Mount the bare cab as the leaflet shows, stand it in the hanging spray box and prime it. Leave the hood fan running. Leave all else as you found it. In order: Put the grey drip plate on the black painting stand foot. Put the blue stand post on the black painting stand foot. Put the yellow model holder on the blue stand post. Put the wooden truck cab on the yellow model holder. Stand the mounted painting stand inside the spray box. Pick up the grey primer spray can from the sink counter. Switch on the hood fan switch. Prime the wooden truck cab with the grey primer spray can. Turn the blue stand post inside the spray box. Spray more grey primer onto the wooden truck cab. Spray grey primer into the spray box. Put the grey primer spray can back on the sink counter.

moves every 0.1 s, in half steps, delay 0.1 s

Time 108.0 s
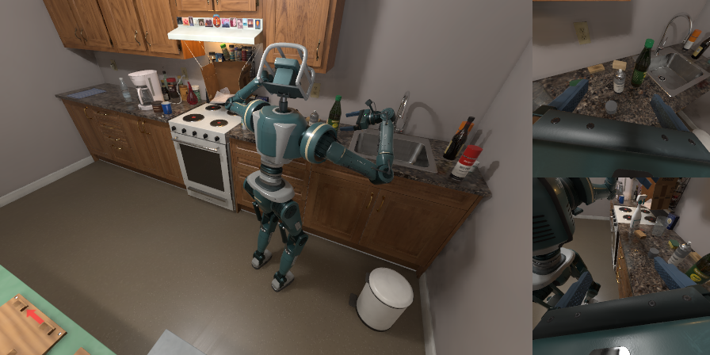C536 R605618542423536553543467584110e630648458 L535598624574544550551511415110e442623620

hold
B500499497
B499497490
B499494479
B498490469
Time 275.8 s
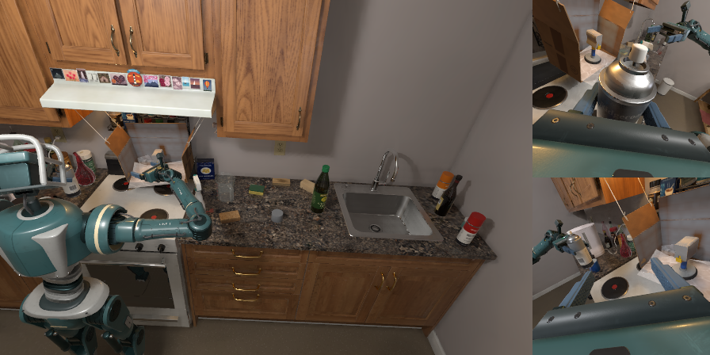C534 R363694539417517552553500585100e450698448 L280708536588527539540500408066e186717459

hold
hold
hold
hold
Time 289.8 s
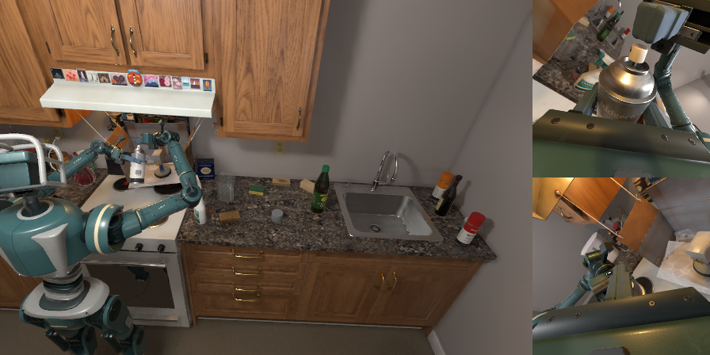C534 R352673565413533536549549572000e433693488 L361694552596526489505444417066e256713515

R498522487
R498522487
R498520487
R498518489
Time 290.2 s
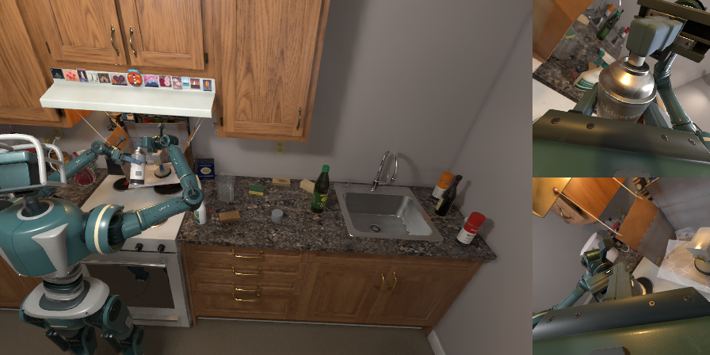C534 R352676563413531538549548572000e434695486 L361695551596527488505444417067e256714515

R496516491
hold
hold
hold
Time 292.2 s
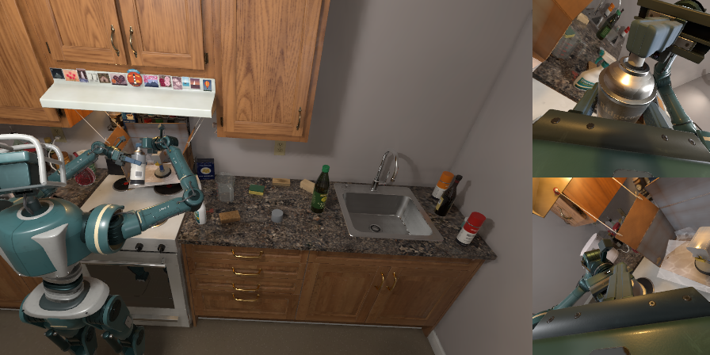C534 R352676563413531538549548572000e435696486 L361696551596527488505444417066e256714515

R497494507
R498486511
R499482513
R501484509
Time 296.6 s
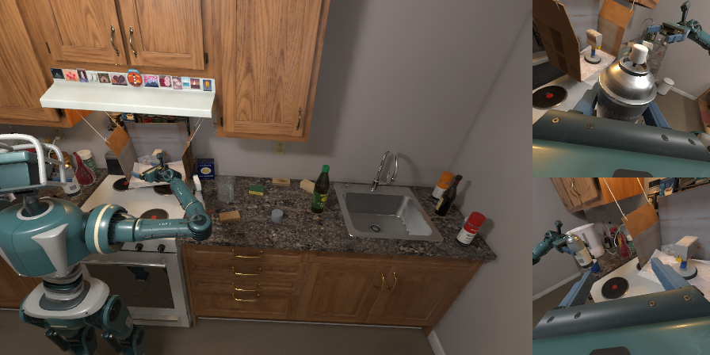C534 R363694539417517553554500584100e450698448 L280707536588528539540500408066e186717459

hold
hold
hold
hold
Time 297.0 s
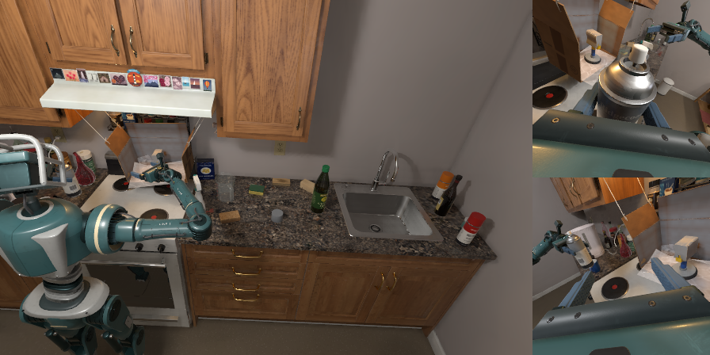C534 R363694539417517553554500584100e450698448 L280707536588528539540500408066e186717459

hold
hold
hold
hold
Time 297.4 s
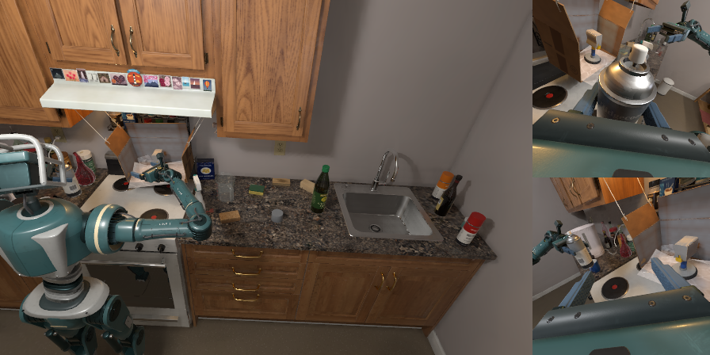C534 R363694539417517553554500584100e450698448 L280707536588528539540500408066e186717459

hold
hold
hold
hold
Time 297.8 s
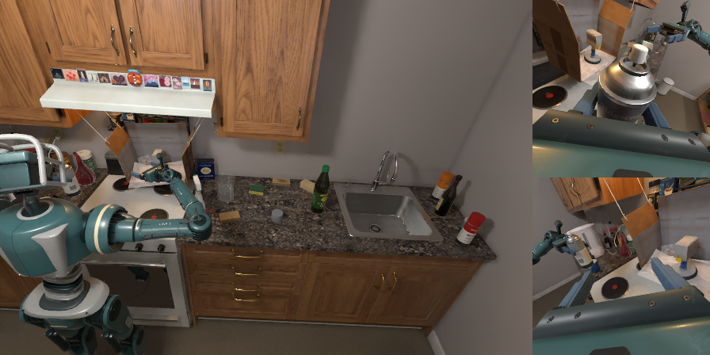C534 R363694539417517553554500584100e450698448 L280707536588528539540500408066e186717459

hold
hold
hold
hold
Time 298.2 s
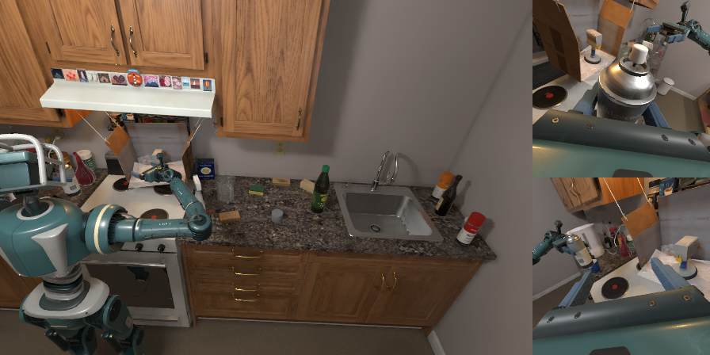C534 R363694539417517553554500584100e450698448 L280707536588528539540500408066e186717459

hold
hold
B499500499
B497497494
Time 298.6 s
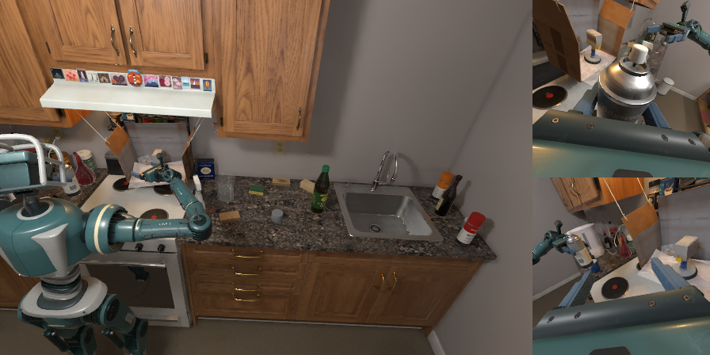C534 R363694539417517553554500584100e450698448 L280707536588528539540500408066e186717459

B492493484
B486489472
B479485461
L502496496 B474481452
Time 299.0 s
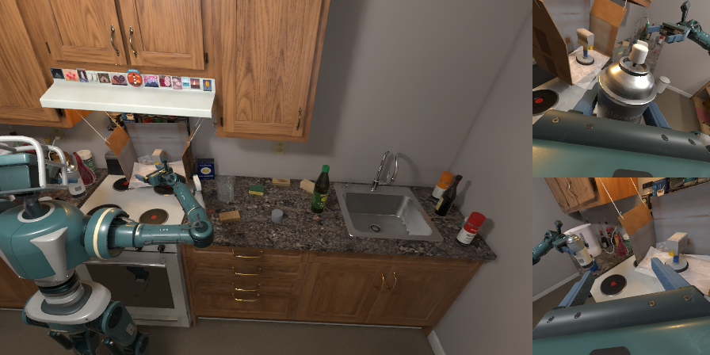C534 R375694530421517559560500580100e456699433 L292708533591528532533500406066e193717464

B469478443
B466476436
B462473429
B460472425
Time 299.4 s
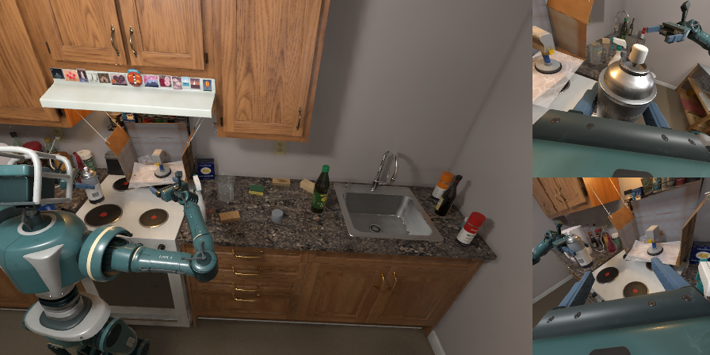C534 R399694507431517571572500570100e462698404 L318708523595528517518500402066e206717469

B457470421
B456470419
B456470420
B457471421
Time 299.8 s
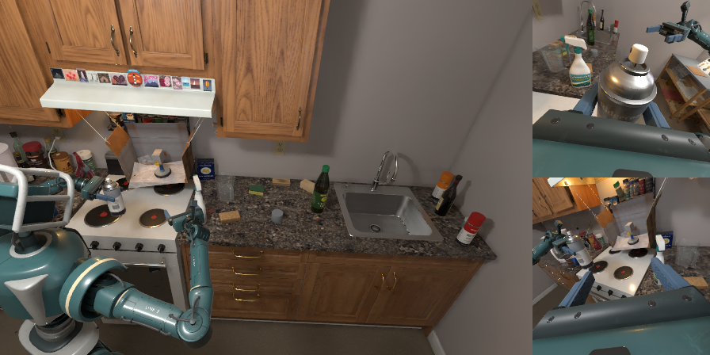C534 R428694466450517585586500551100e465698352 L352707501596528495494500400066e231717475

B459472424
B462474429
B466476435
B469478441
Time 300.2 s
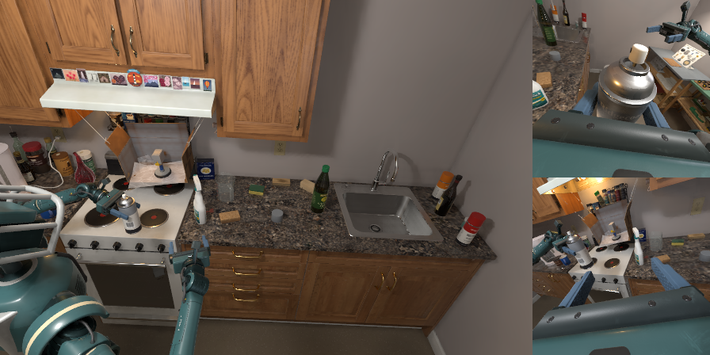C534 R444694423469517594595500531100e455698303 L378707473592528474473500404066e255717474

B474481451
B479484460
B485488471
R499500503 B491493481
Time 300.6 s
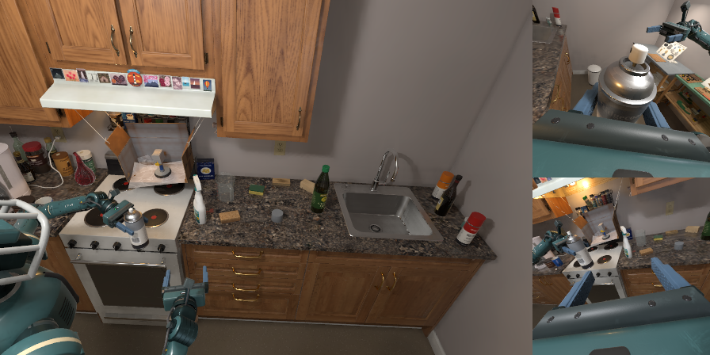C534 R450694394483517597598500517100e443698271 L391707453588528461460500409066e271717471

hold
B503498498
B509496500
B516492499
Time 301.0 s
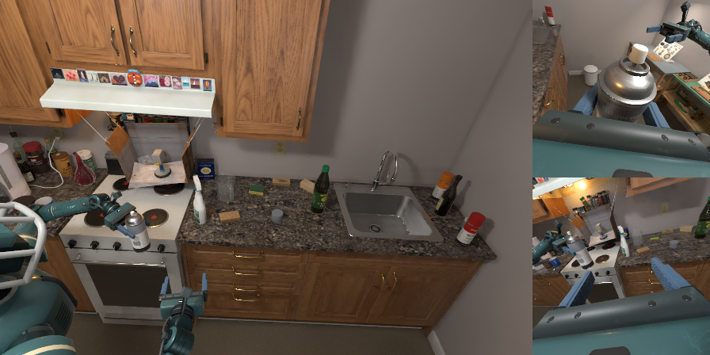C534 R451694390485517597599500515100e440698265 L394707451587527459458500409066e275717471

B522488498
B529485498
B535483497
B540481497
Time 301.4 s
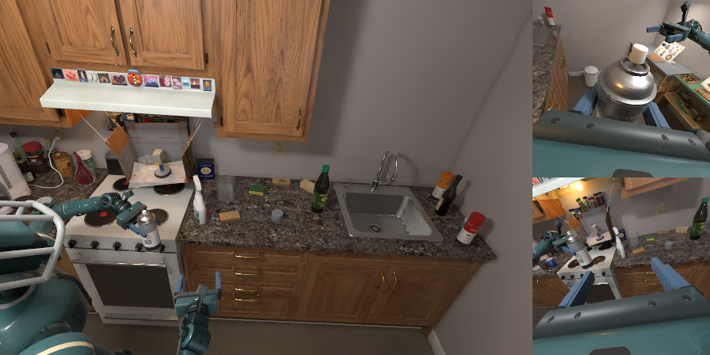C534 R463694392485517597599500515100e449698267 L405707453587528459457500410066e285717473

B545478496
B550475496
B554473496
B558472496
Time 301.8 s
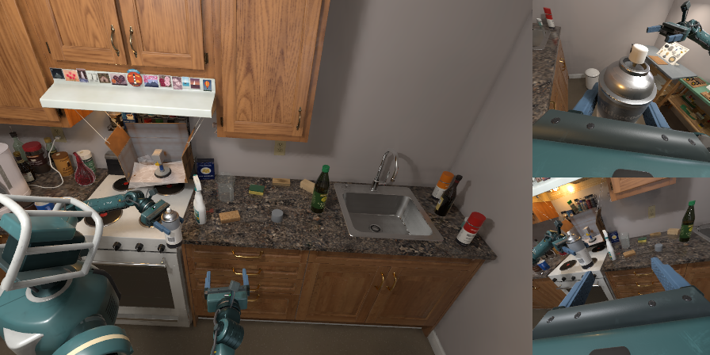C534 R484694396487517598599500514100e468698271 L428707458586528458456500410066e306717479

B561471495
B562469495
B564468495
B566468495
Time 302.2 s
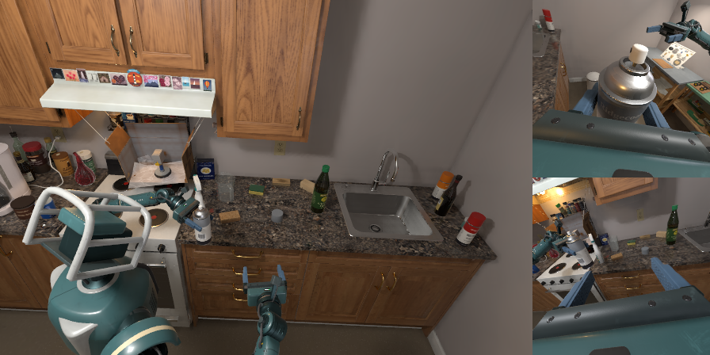C534 R513694402488517598599500512100e495698276 L458707464586528457455500411066e336717487

B566468495
B565468495
B564468495
B564469495
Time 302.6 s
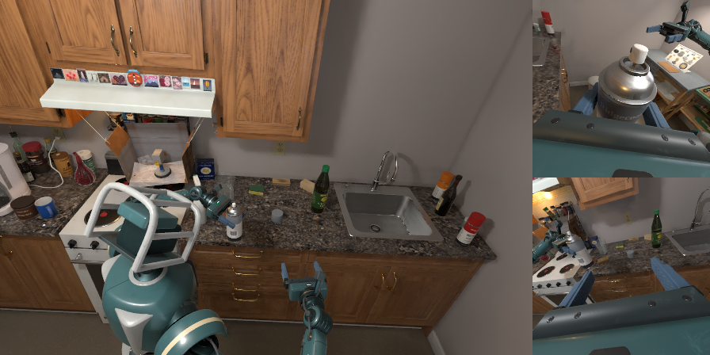C534 R544694407489517598599500511100e524698282 L490707470585528455453500411066e368717495

B561470496
B557472496
B554474496
B549476496
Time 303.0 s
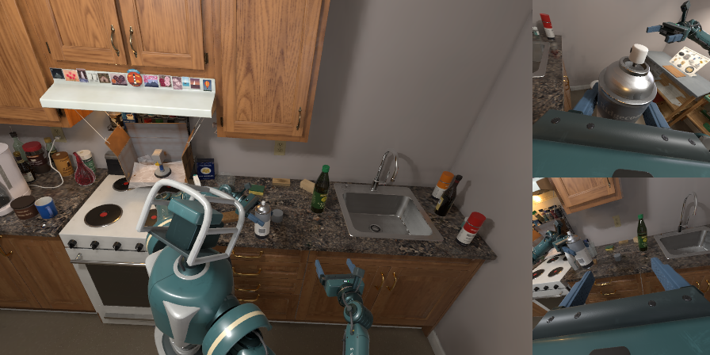C534 R573694412491517598600500510100e552698287 L519707475584528454452500412066e398717501

B545478496
B540480497
B534484497
B528487498
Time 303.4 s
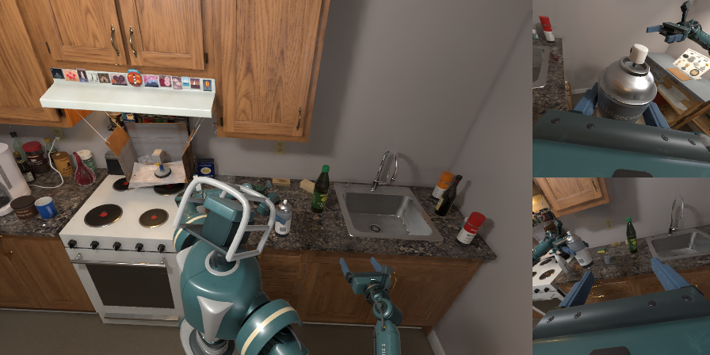C534 R594694414492517598600501509100e572698290 L541708479584528453451500413066e421717506

B522489498
B516492499
B509496499
B504498500
